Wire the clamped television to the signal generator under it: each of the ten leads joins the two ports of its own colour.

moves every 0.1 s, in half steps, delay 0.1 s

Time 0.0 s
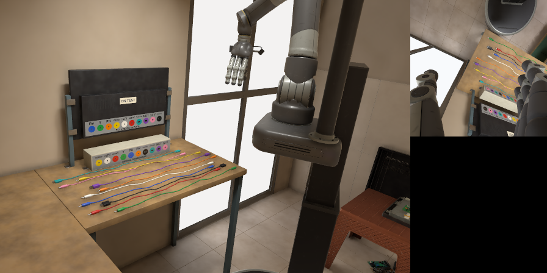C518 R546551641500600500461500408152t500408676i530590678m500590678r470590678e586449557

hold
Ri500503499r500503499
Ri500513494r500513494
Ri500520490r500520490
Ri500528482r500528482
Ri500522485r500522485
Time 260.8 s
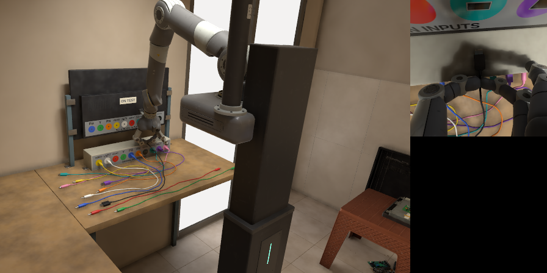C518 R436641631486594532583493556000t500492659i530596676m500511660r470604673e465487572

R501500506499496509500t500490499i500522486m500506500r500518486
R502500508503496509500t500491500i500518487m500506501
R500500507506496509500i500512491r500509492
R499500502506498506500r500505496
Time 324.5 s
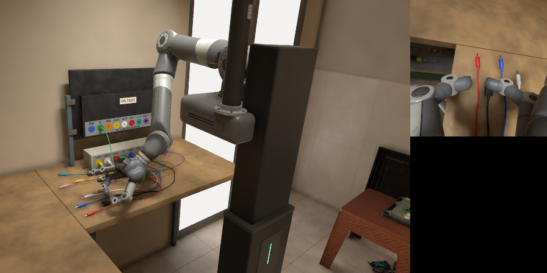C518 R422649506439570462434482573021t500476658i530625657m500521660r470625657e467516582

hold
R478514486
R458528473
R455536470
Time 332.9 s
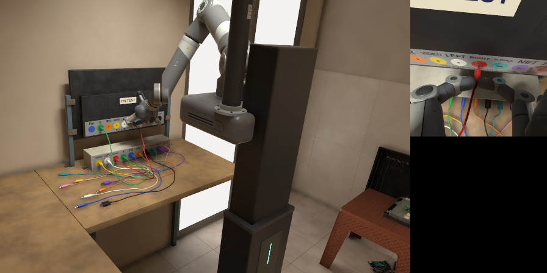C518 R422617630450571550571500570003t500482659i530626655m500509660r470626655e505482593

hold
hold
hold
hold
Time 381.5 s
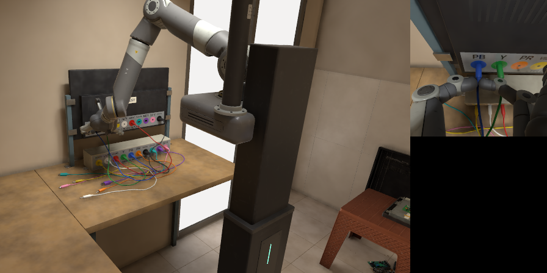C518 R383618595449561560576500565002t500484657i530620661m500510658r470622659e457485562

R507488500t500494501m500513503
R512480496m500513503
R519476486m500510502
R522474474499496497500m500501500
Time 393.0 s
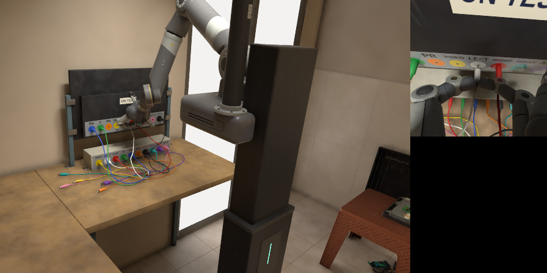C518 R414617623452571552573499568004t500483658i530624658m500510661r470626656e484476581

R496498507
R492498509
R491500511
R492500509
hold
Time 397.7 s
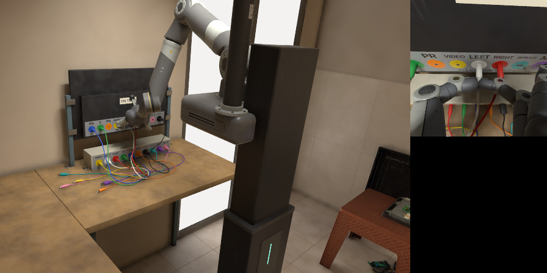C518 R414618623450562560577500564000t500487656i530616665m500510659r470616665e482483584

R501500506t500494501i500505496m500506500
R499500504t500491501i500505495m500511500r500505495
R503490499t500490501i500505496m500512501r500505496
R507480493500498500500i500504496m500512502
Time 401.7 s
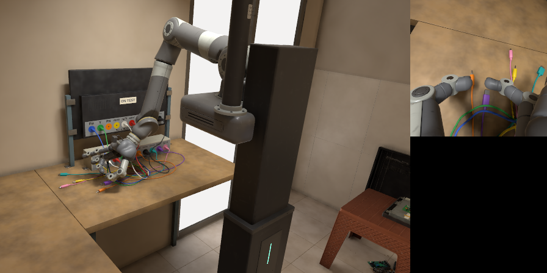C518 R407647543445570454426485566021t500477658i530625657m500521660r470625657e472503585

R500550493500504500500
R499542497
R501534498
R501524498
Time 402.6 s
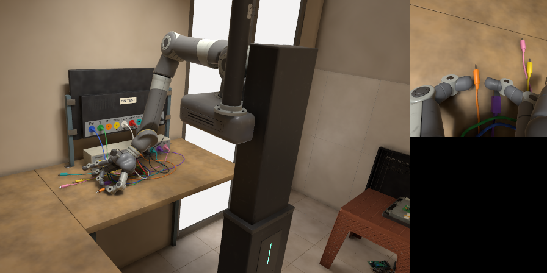C518 R407660542445570455427485567021t500477658i530625657m500521660r470625657e471517586

R499512502500494500500
Rm500495500
Rt500503501m500495500
Rt500503501m500495500
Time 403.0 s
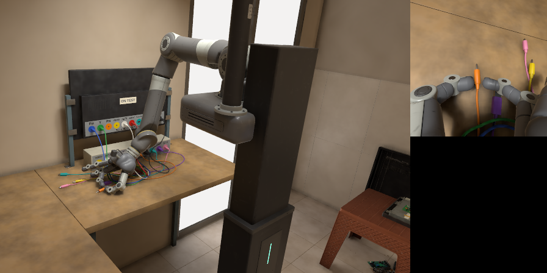C518 R407661542446570453425485565013t500481657i530625657m500516660r470625657e470517585

Rm500495500
Rt500504500m500495500
Rt500504500m500495500
Rt500503499i500499501m500494497r500499501
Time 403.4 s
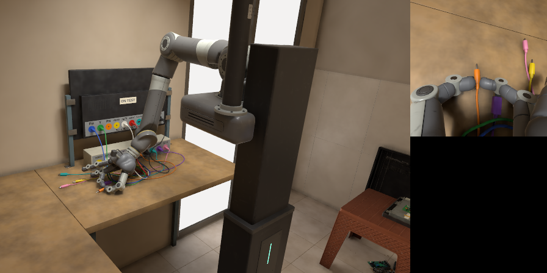C518 R407661542446570453425485565005t500483658i530625657m500511660r470625657e470517585

Rt500511493i500495504m500480487r500495504
Rt500519487i500493506m500469476r500493506
Rt500522485i500493506m500466472r500493506
Ri500492506r500492506
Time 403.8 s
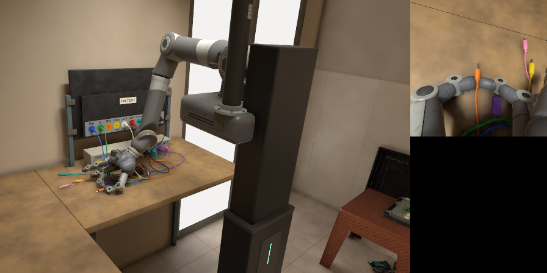C518 R407661542446570453425485565004t500483658i530621660m500511661r470622659e470517585

Rt500523484i500492506
Ri500508493m500466472r500506495
Ri500512490
Rm500465472
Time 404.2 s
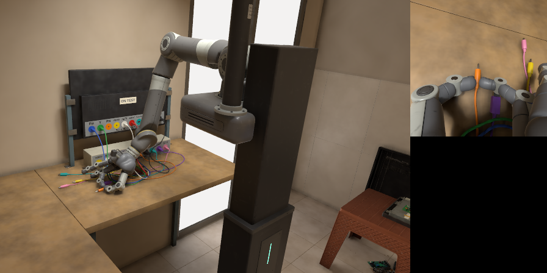C518 R407661542445570454425485565004t500484658i530618663m500511661r470622659e470517585

hold
hold
hold
hold
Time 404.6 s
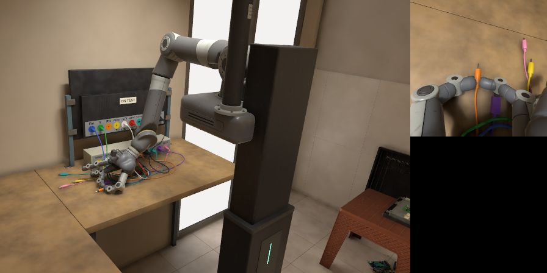C518 R407661542446570454425485565004t500484658i530626656m500511661r470625657e470517585

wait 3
R501486498
R502466497
R501444496
R502428494498502499500
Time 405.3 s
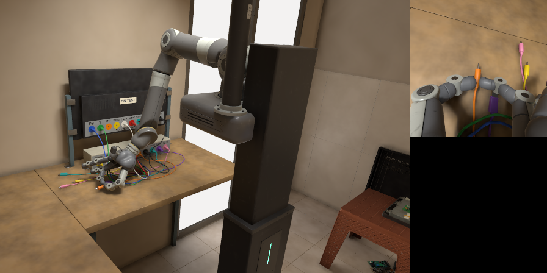C518 R407656542446570454425485565003t500484659i530626656m500510661r470625657e470514585

R502414494498506499500
R503406495498510499500
R506408499498518499500e527410489
R506416502498524499500
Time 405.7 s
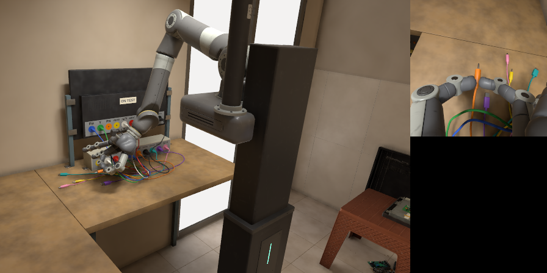C518 R407636541443570457430486570003t500484659i530626656m500510661r470625657e475496584

R506434509498530499500
R506450516497534501500
R506462520496534499500
R505466525497534498500
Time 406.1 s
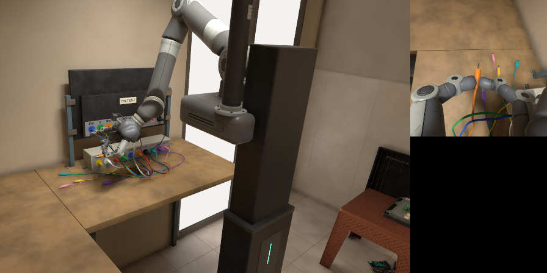C518 R409622544435570471449488585003t500484659i530626656m500510661r470625657e480481581

R505470529498534499500
R504476534497534501500
R504480538497536501500
R504482541498536499500
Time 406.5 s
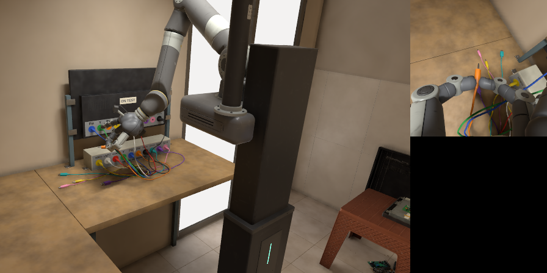C518 R410616551430570487473491596003t500484659i530626656m500510661r470625657e482473578

R503486540498534499500
R502486542497534501500e495484485
R502486544497534501500
R504488545497536501500
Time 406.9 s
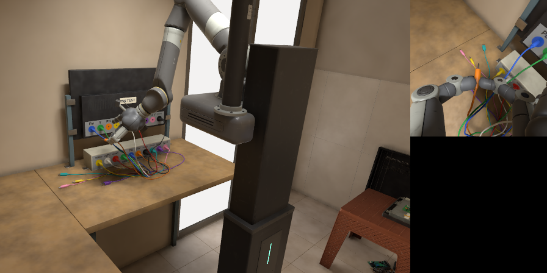C518 R410612561429571505500493600003t500484659i530626656m500510661r470625657e482469575

R501490546497536501500
R499494549498534499500
R497498553500534500500
R493500555499536502500
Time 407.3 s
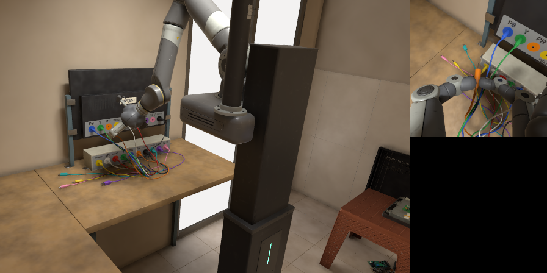C518 R411611572433571522527495596003t500484659i530626656m500510661r470625657e481467573

R491504558497536501500
R491506561497536501500
R491508561499534502500
R490508563499534502500
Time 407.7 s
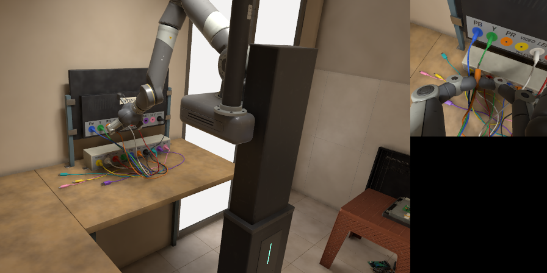C518 R409612586441571538552498585003t500484659i530626656m500510661r470625657e478468571

R487510563499534502500
R484512561499532502500
R479516553499522502500
R477518540500510500500
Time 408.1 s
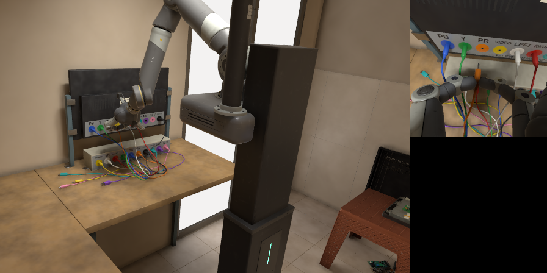C518 R406614600450571550571500570003t500484659i530626656m500510661r470625657e473472570

R486512522
R496504507
R500498500
hold
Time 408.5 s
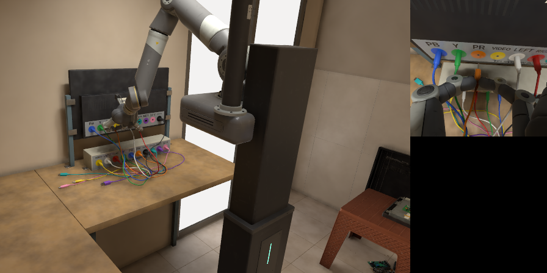C518 R403617604452571552573500568003t500484659i530626656m500510661r470625657e471475571

hold
hold
hold
R492500509500498500500
R485500516
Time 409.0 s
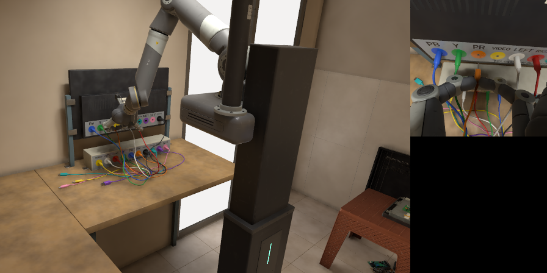C518 R403616604452571552573500569003t500484659i530626656m500510661r470625657e471475571

R485502516500498500500
R488500511
R492500509
R493500507
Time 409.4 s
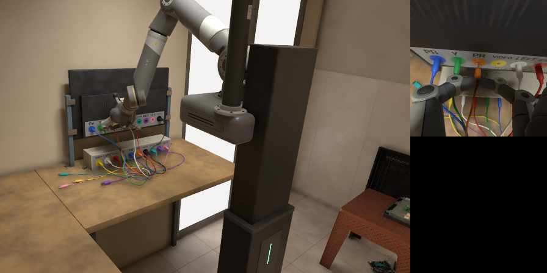C518 R400617608451571551572500569003t500484659i530626656m500510661r470625657e471476571

R494500506
R495500504
hold
R498498503
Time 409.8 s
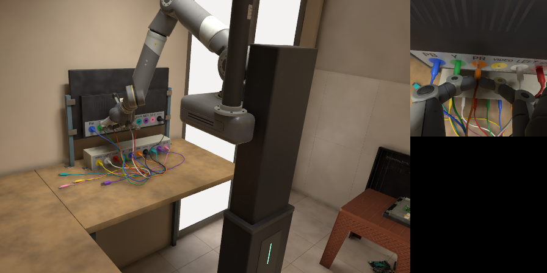C518 R399617609451571551572500569003t500484659i530626656m500510661r470625657e470476571

hold
hold
R496500507
R491500511
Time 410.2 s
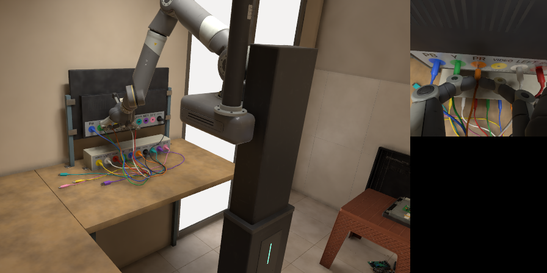C518 R399617609451571551572500569003t500484659i530626656m500510661r470625657e470476571

R490498512
R491498511
hold
hold
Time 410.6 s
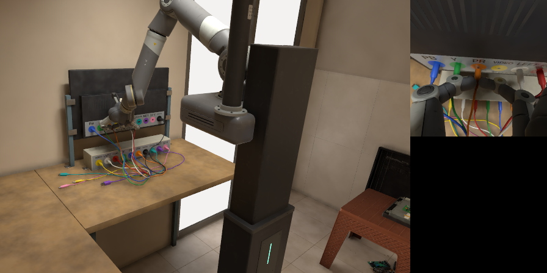C518 R398617610451571551572500569003t500484659i530626656m500510661r470625657e470477571

R497500505t500504497i500499501m500483488r500499500
R499498502t500497499m500508498
Rm500510498r500501499
R500500500t500497498m500512499r500504496
R506502494504502505500t500498500m500505501r500506494
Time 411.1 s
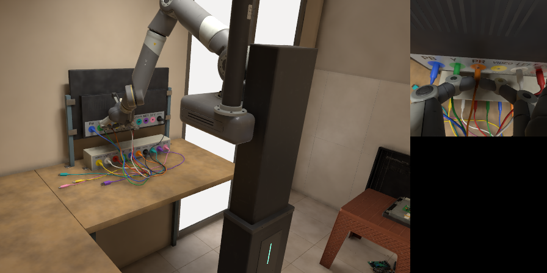C518 R398617610451571551573500569008t500482658i530625656m500513659r470622660e470477571

R510504488511506509500t500499500m500500501
R512510486512506510500m500497501r500503496
R508510488512506510500t500501500r500503497
R504508493507504507500r500502498
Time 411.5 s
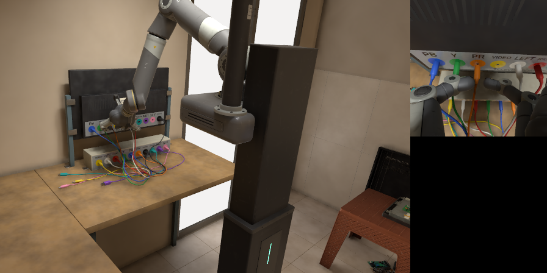C518 R400617608450565557575500566015t500480658i530625657m500518660r470623658e469480572

Rr500502498
hold
hold
Rt500505500m500495500
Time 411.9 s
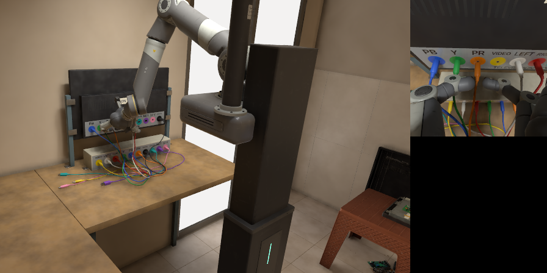C518 R400618607449561560576500565012t500481658i530625657m500517660r470622660e468482573

hold
Rm500495500
Rt500504500m500495500
Rt500504500m500495500
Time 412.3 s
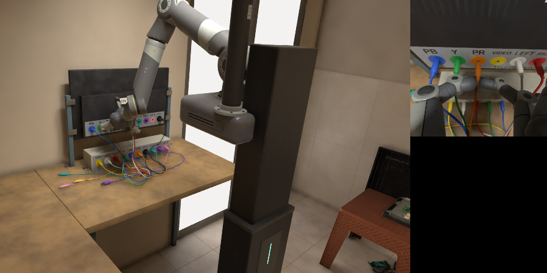C518 R400618607449561560576500565003t500485658i530625657m500511660r470621660e468483573

Rt500504500m500495500
R498500503t500504500m500495500
R492498509t500505499m500494499
R487498516t500504497i500499501m500493496
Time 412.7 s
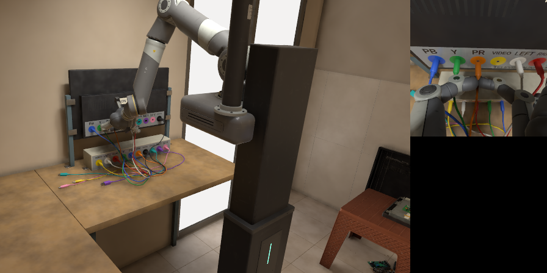C518 R400618607449562560576500565000t500487659i530625657m500508661r470621660e468483573

R481498521t500512492i500494505m500480487r500499500
R479498525t500519487i500493506m500470476r500496503
R478498526t500521486i500493506m500467473r500493505
R481498526i500492506r500494505
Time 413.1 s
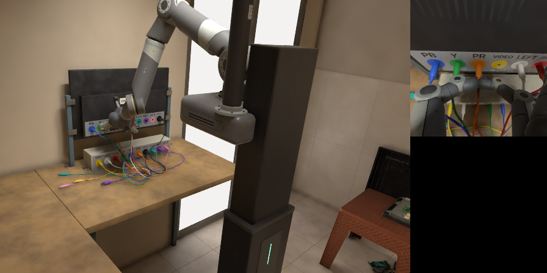C518 R398618608449562559576500565000t500489656i530620661m500507659r470616664e467483573

Ri500492506m500468475r500495503
Rt500519488i500492506r500497502
Ri500492505
Ri500492505r500493504
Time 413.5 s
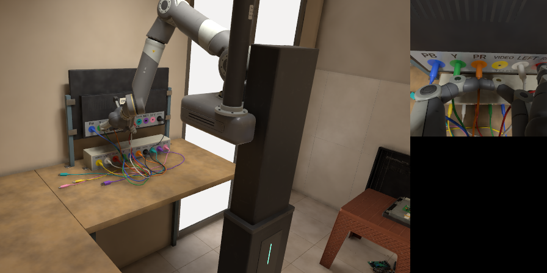C518 R398618608449562559576500565000t500490655i530611668m500507659r470611668e467483573

Ri500493504r500494504
Ri500492504r500494503
Rr500494503
Ri500494503r500495502
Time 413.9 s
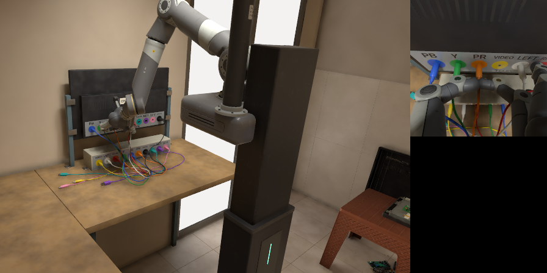C518 R398618608449562559576500565000t500490655i530601673m500507659r470606671e467483573

Ri500494502r500494503
Ri500495502r500493503
R485498523t500518489i500498501m500469477r500494503
R494498513t500510494i500508496m500480486r500503498
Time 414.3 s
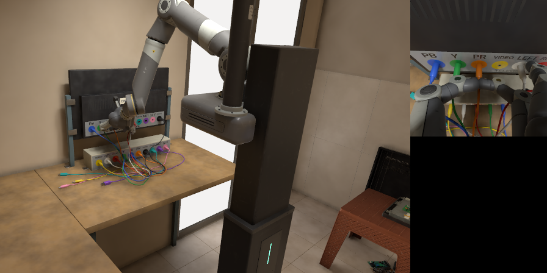C518 R398618608449562559576500565000t500490655i530595676m500507659r470600674e467483573

R502498504t500494500i500511495m500502497r500515491
R502498504t500484503i500522486m500516501r500521486
R501496503t500483503i500516490m500519501r500522485
R502488497t500483503i500516489m500517503r500518486
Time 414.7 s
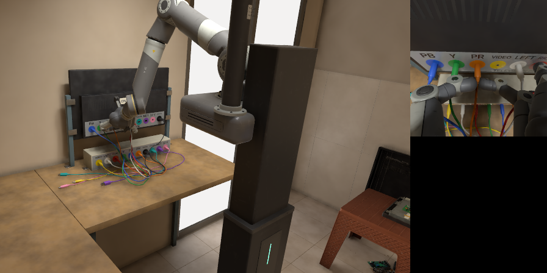C518 R399618609449561560576500565008t500483656i530611667m500514658r470615665e468483573

R504478486498502499500t500486502i500511492m500507501r500509492
R507474474496508495500t500489500r500501499
R509470468493512493500t500499500
R513462458489518491500t500504500m500499500
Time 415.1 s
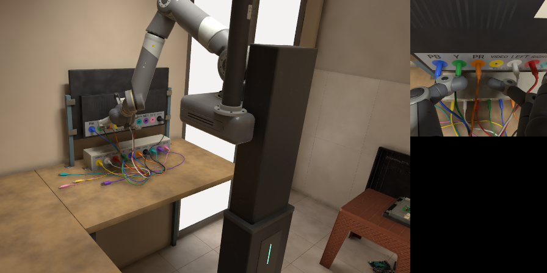C518 R401613605452564561579500562035t500468658i530623658m500526660r470624658e468478570

R513458451486522488500i500502498r500503497
R508462448484526487500
R500470450484528487500
R490478453483530489500
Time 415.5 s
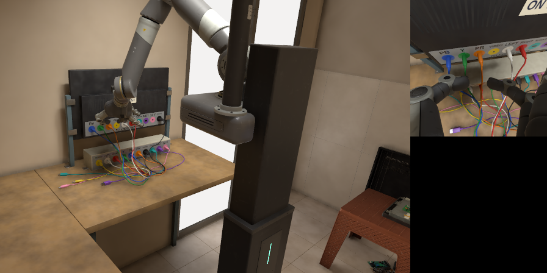C518 R403605595468573560588499547030t500472658i530623659m500525660r470623659e466466558

R483486456482530491500i500503497
R480494458484530492500
R477496461484532492500
R477498461483532494500
